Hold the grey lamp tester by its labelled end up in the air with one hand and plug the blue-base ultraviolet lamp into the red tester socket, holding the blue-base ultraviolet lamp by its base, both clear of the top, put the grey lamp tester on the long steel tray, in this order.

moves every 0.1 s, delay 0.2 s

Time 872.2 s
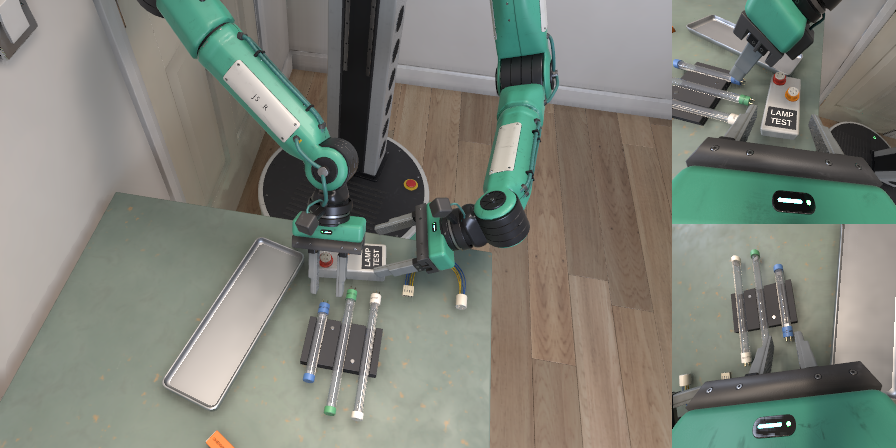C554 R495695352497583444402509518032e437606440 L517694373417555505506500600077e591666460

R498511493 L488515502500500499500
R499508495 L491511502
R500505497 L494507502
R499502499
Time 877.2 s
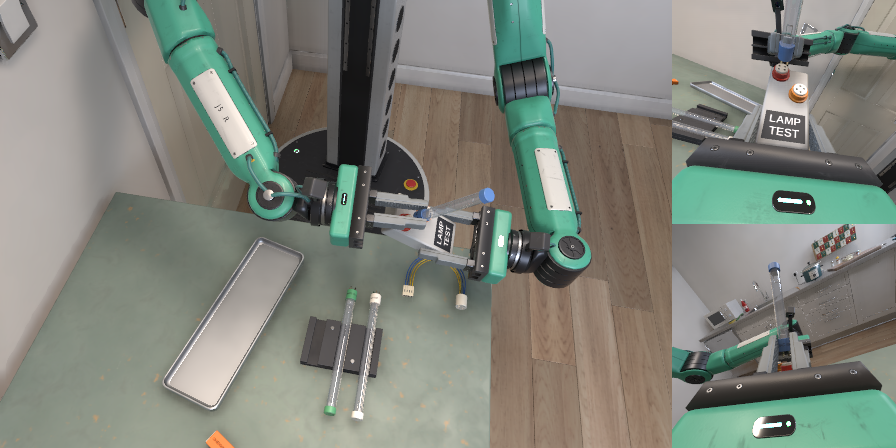C554 R531649361599500486486527405017e434607441 L534670369402496521521477595062e589663451

R499500502499501501500
R498501502497502502500
R497501502498502502500
R497502502499501501500
R497502503
R498502503
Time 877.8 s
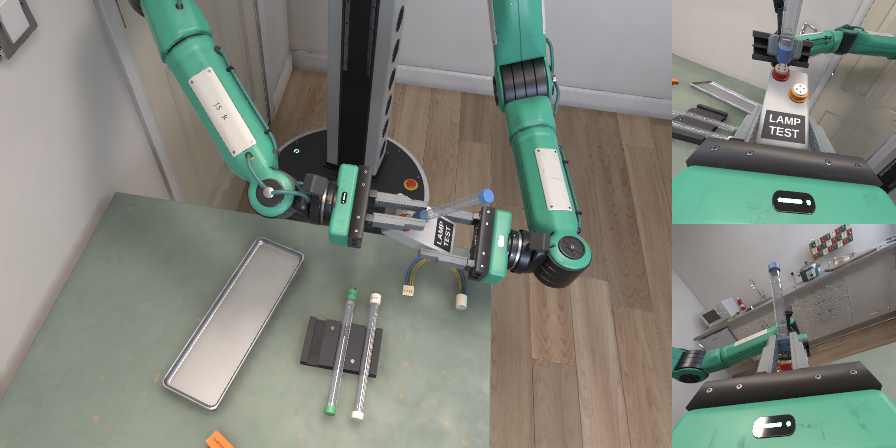C554 R530650361599502484484524404017e432607441 L534670369402496521521477595062e589663451

R498501503
R498502503499500499500 L499498502500501500500
R499502504497498499500 L500497502503502500500
R499503505495498499500 L500496502504503500500
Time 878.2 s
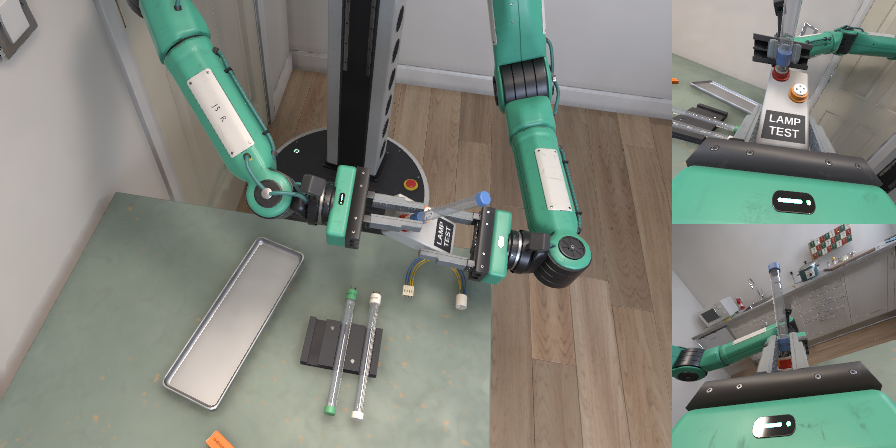C554 R530651361599502484484524404017e431608441 L534670369402497521521477595062e589663451

R500503503502502499500 L499497500497498501500
R499504501509506499500 L497497499491494502500
R500502504501501500500 L498496502498499502500
R500502505493495500500 L499494503507505501500
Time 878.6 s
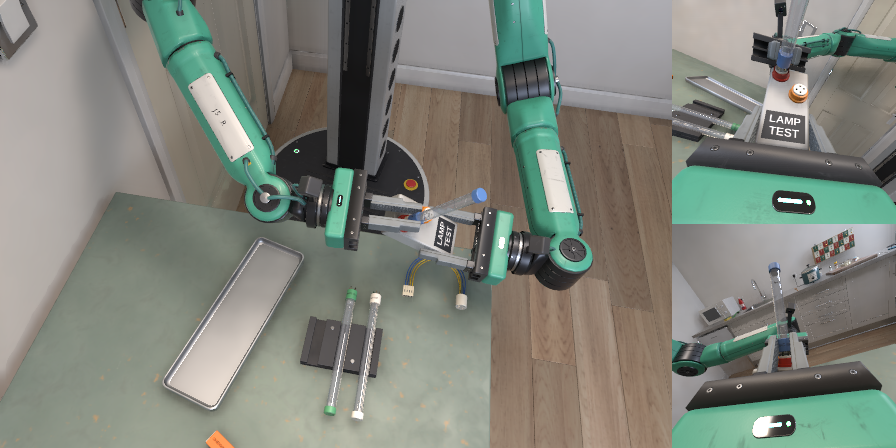C554 R529652361598499482483525405017e430610442 L534671369402498520520478595062e589663452

R500503502499499500500 L499495500501501502500
R500503501507505500500 L498497498492495502500
R499502504501501500500 L498495502498499502500
R500501506492495500500 L499493504507504502500
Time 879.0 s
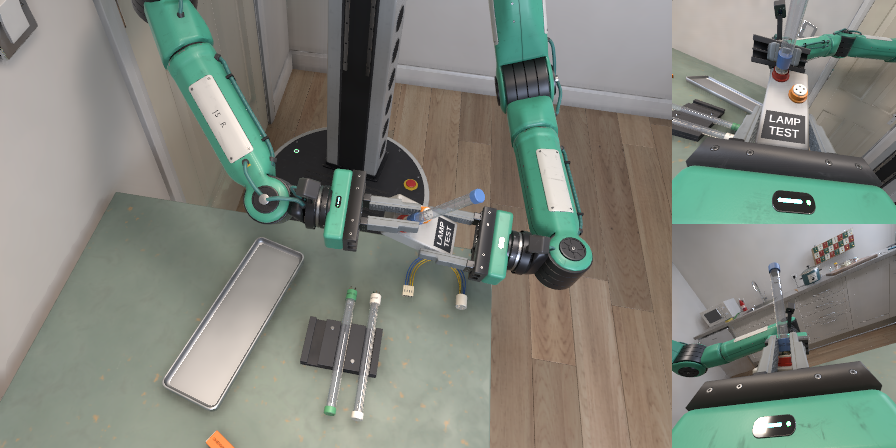C554 R529653361598499482483525405017e430610442 L534671369402498521521477595062e589663452

R500503503498499500500 L499496501501501502500
R500504501508505500500 L498498498492495502500
R500502503502502500500 L498496501498499502500
R500500506492496500500 L499494504507505501500
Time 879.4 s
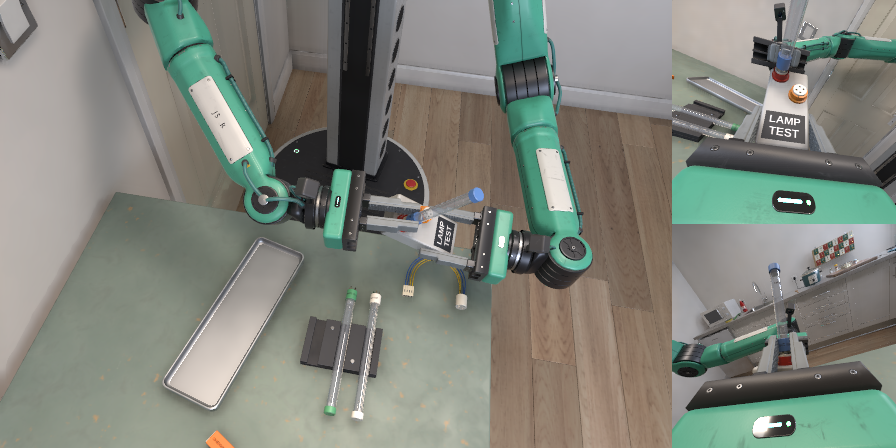C554 R529653362598498482483525405017e430611443 L534671369402498521521477595062e589663452

R500502503498499500500e509501499 L499496501501501501500
R500503500507504499500e498499501 L498498499493495502500
R500502503501501500500 L498496502498499502500
R500501506493496501500 L499494504506504501500
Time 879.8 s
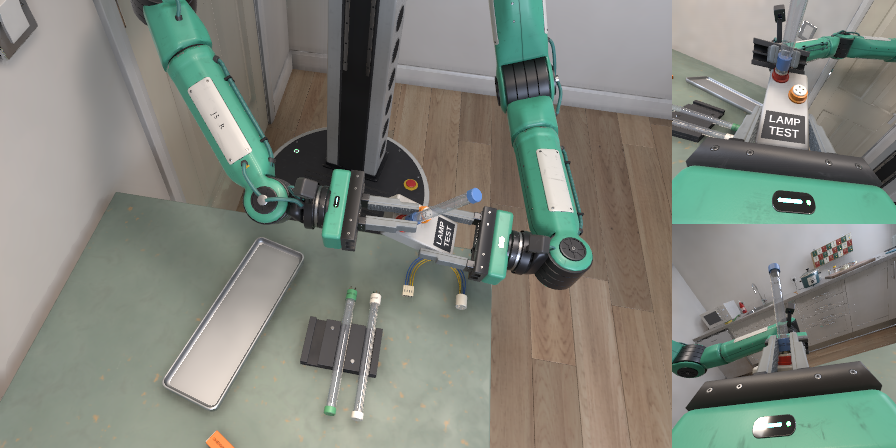C554 R529653362598497481483525405017e430611443 L534671369402498521520478595062e589663452

R500502503499499500500 L498495501501501502500
R500503501507504499500 L498498499493495502500
R500502503501501500500 L498496501499499502500
R500501505493496501500 L499494504507505501500
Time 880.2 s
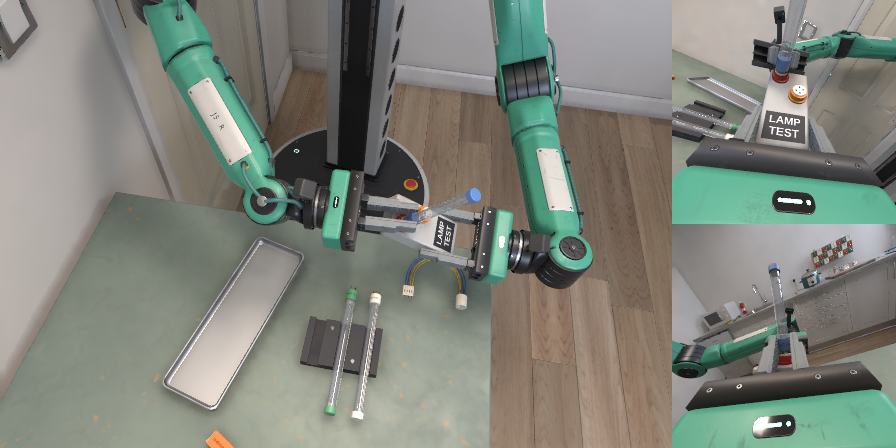C554 R528653362598496481483525405017e430612443 L534670369402498521521478595062e589663452

R500502503498499500500 L499496501501501501500
R501503501507504499500 L498498499493495502500
R500502503501501500500 L498497502498499502500
R500501505493496501500 L499494504506505501500
